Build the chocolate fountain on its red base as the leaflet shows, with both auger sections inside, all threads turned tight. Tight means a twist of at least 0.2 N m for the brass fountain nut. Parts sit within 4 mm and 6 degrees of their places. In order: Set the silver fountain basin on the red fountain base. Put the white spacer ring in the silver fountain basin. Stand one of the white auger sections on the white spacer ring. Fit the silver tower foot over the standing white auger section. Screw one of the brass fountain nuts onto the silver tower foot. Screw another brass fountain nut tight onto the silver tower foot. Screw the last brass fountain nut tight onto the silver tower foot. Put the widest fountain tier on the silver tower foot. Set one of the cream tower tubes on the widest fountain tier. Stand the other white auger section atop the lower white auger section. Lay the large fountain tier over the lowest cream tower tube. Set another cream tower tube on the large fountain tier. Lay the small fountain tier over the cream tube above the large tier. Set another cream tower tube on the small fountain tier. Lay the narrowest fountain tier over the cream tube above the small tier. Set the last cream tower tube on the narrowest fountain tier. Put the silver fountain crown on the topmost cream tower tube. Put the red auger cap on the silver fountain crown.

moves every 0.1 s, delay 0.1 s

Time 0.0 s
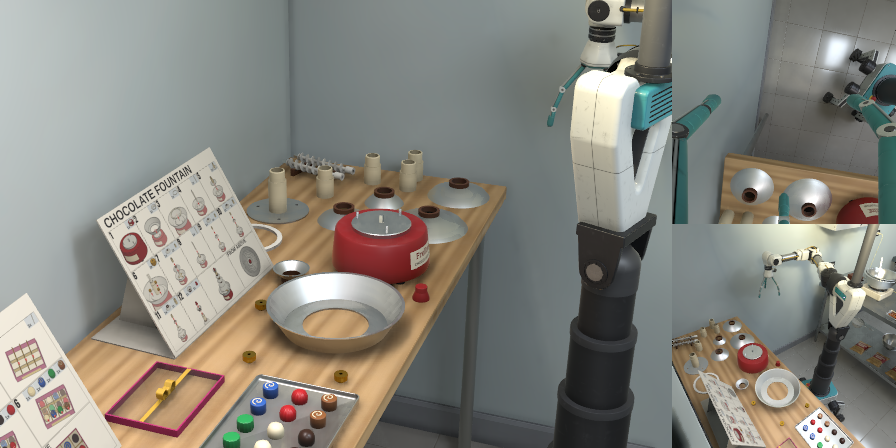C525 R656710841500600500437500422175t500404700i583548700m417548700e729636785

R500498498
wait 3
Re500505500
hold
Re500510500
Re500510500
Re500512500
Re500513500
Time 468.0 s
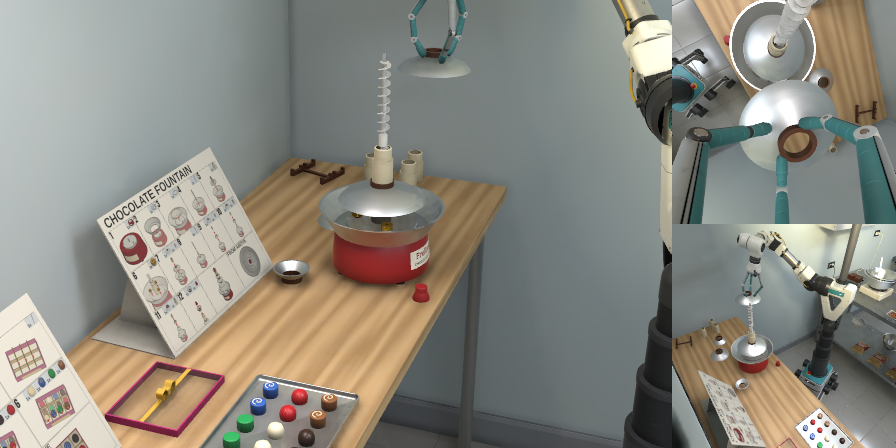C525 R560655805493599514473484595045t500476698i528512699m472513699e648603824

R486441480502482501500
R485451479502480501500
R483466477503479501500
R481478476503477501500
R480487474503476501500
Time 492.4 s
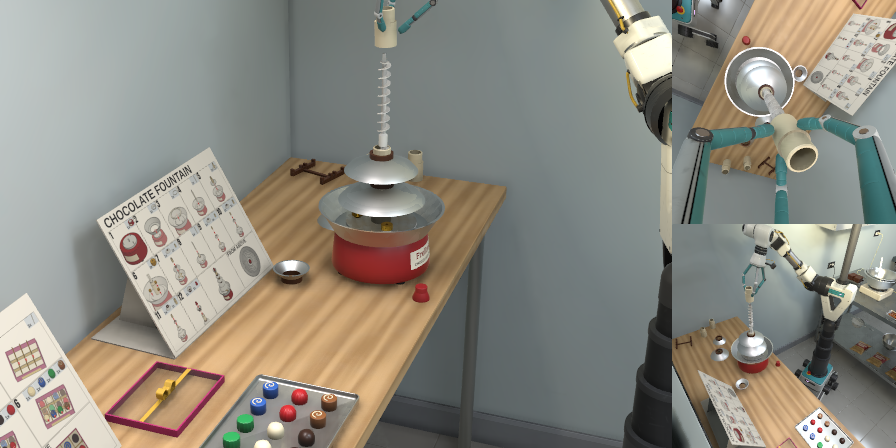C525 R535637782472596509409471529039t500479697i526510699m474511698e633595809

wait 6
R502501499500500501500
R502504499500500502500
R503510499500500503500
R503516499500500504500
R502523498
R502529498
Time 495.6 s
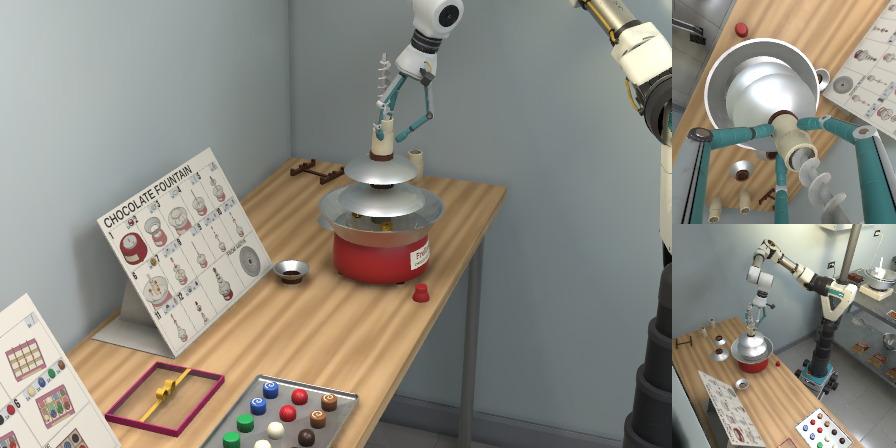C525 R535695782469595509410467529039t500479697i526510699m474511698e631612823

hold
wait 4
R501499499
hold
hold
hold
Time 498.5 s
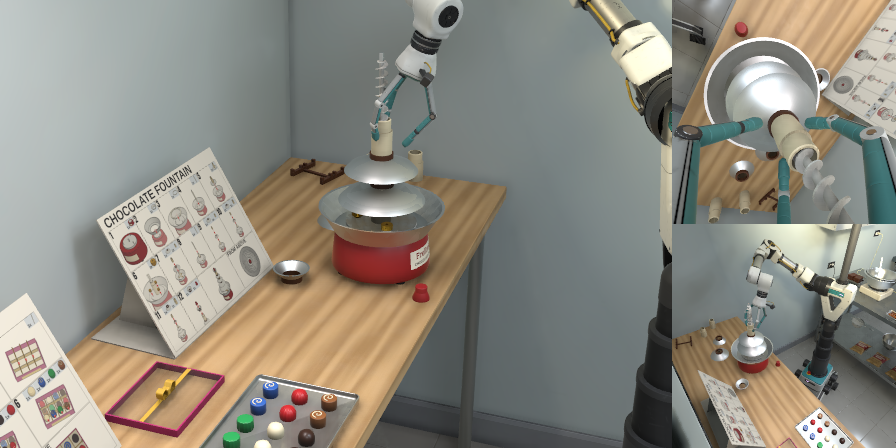C525 R535695782469594509410467529066t500461699i534520700m466520700e631612823

hold
hold
hold
R503497498
R507494497
R515488494e510502507
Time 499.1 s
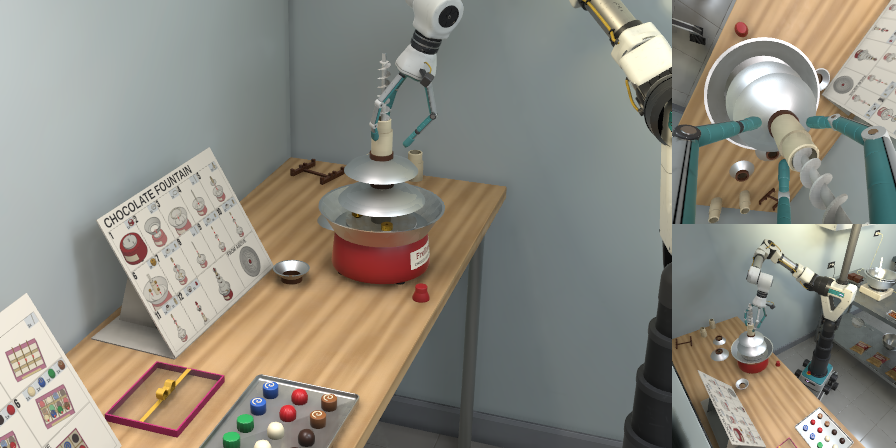C525 R535695782469594509410467529066t500460699i534520700m466520699e631612824

R525483492
R535479488
R543477486
R547477485
R547478485
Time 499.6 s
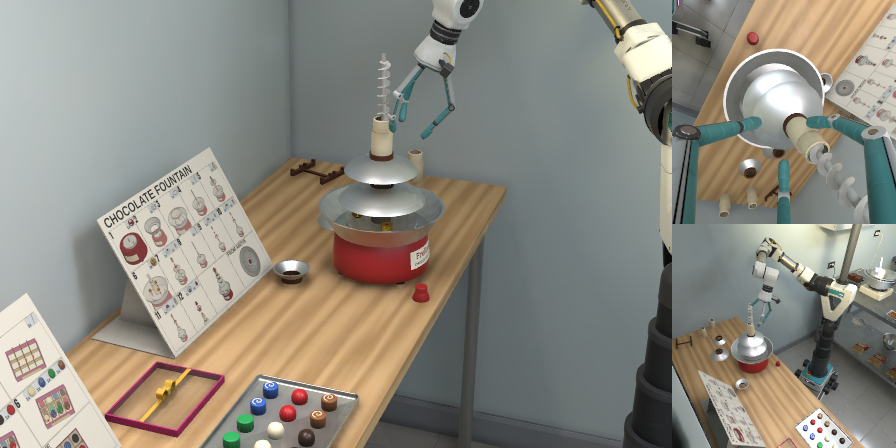C525 R547688778468594509410467529066t500460699i534520700m466520699e640611827

R539482487
R530486490
R518491493
R510495496
hold
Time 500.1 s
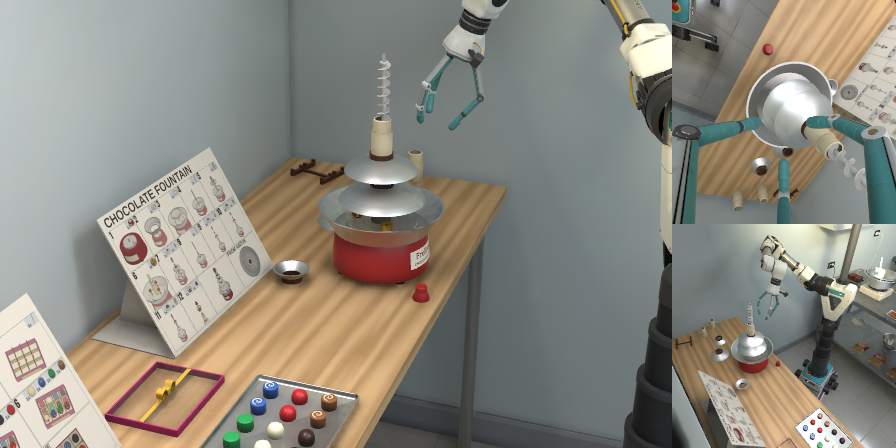C525 R558683775468594509410467529066t500460699i534520700m466520699e646610828

hold
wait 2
R502494501t500498500i502501500m498501500
R504488504
R507477509
R510467514
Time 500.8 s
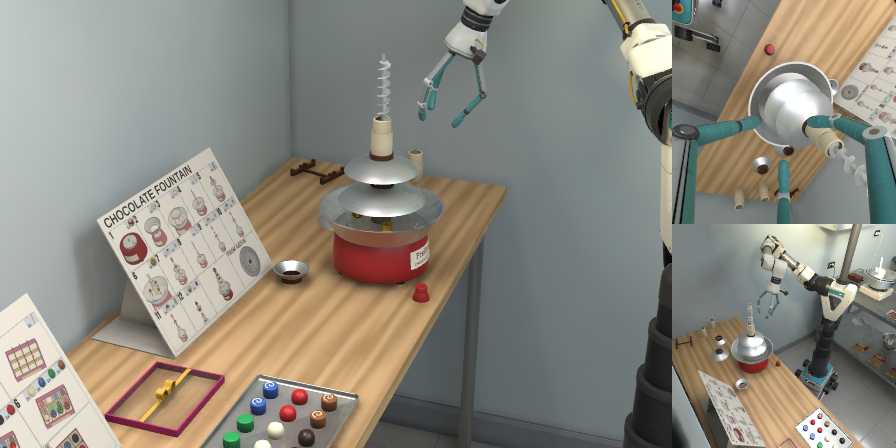C525 R559681776468594509410467529070t500459699i536521700m464520699e647610829

R512456519e519507510
R514448523e521507510
R515444526
R516442527
R517441527
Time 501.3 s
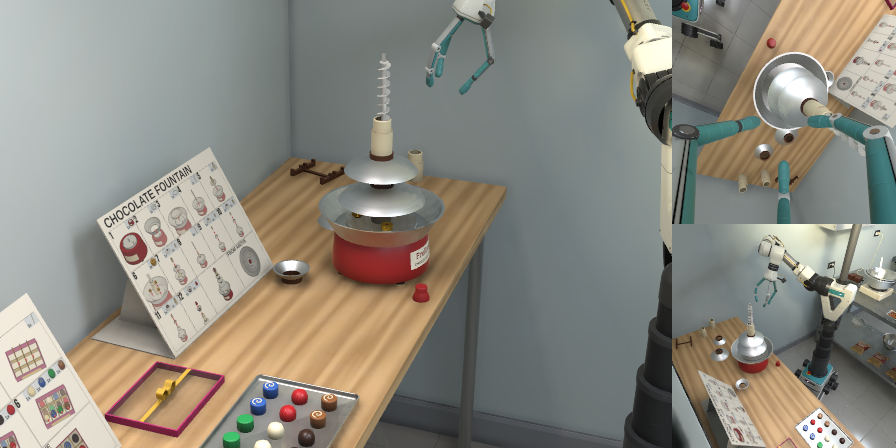C525 R563664784468594509410467529070t500459699i536521700m464521699e654611832

R517441527
R516445524
R514451521
R511461516
R508472511
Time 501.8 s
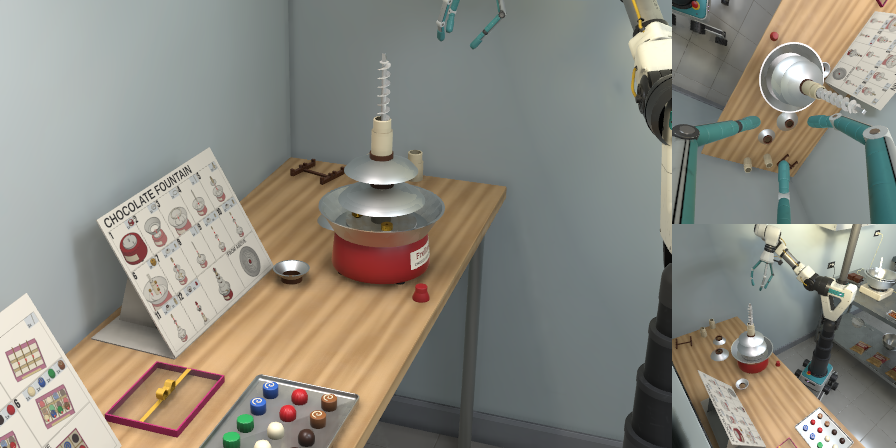C525 R569643795468594508410467529070t500459699i536521700m464521699e661609832

R505482506
hold
hold
hold
hold
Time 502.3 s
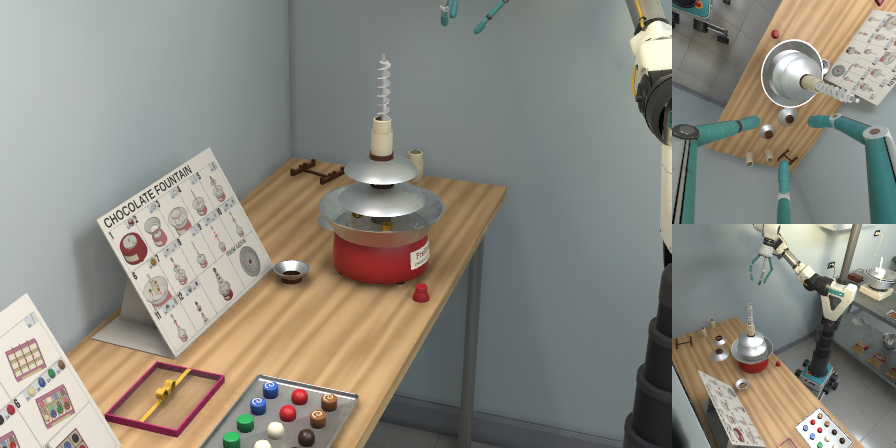C525 R570638797469595509410467529070t500459699i536521700m464521699e662607830

R501499499
B506496503
B515488507
B526479512
B535472516
B543466519
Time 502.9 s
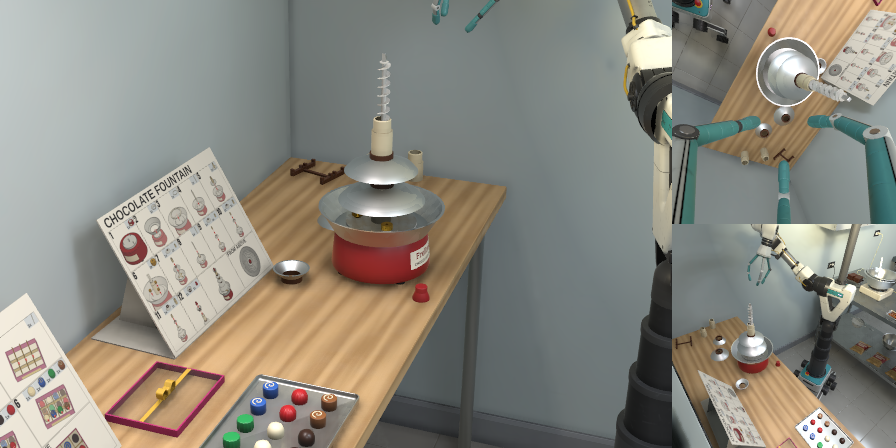C525 R563637798468594509410467527070t500459699i536521700m464521699e654608835

B548462521
B551461523
B550463523
B546466521
B539470518
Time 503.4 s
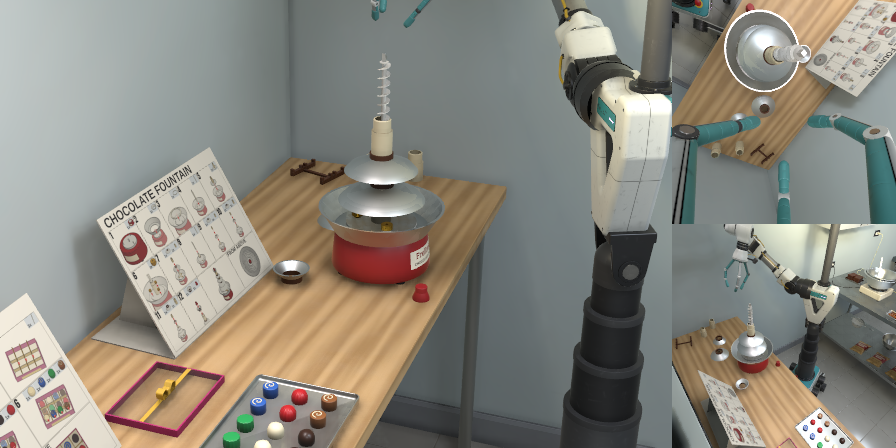C525 R530638812468595506408468521070t500459699i536521700m464521699e619608853

B531476514
B521484510
B511492505
hold
hold
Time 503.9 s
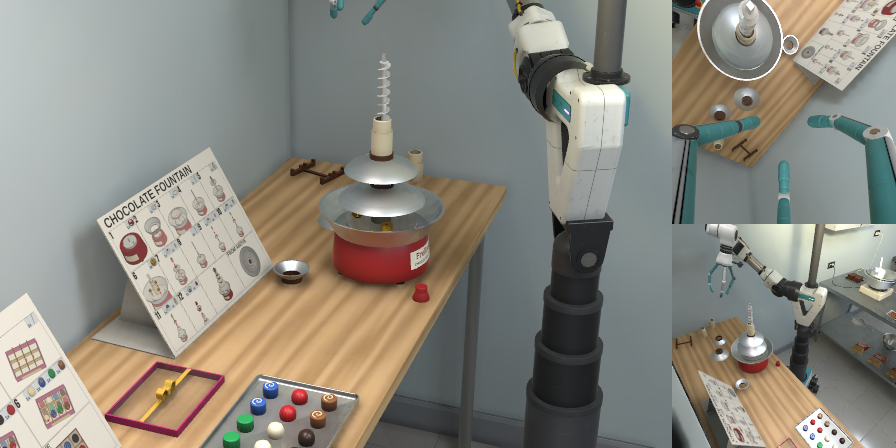C525 R511638816468595504407468516070t500459699i536521700m464521699e598607860

hold
hold
hold
hold
hold
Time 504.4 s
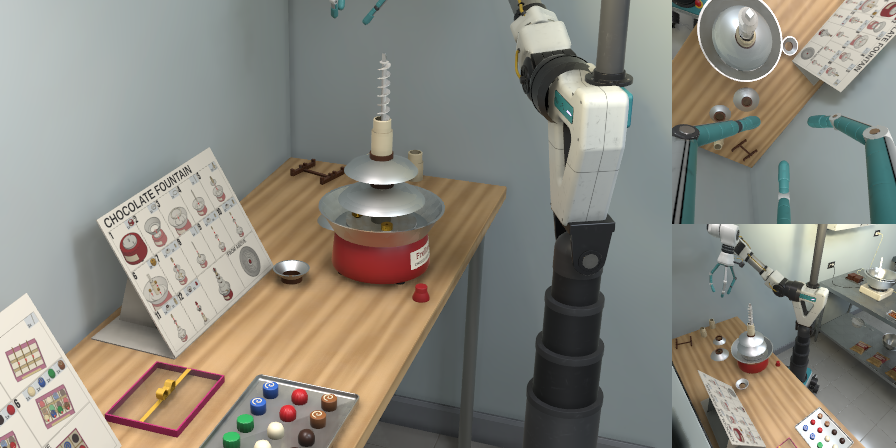C525 R512638814468595505407467516070t500459699i536521700m464521699e598607860

hold
hold
R501506500500502499500
R500515503499504498500
R498531507499509497500
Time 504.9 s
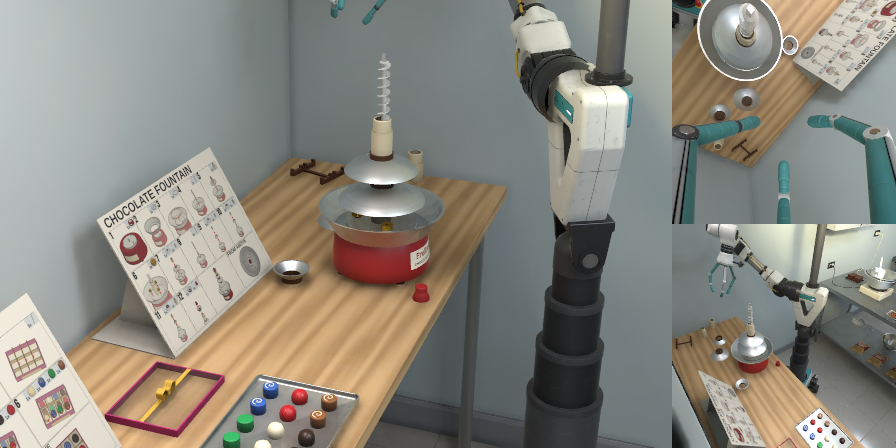C525 R512638815468595505407467516070t500459699i536521700m464521699e598607861

R497546511498513495500
R495562515498517493500
R495573519497520492500
R494581521497522491500
R494584522496523491500e488536517
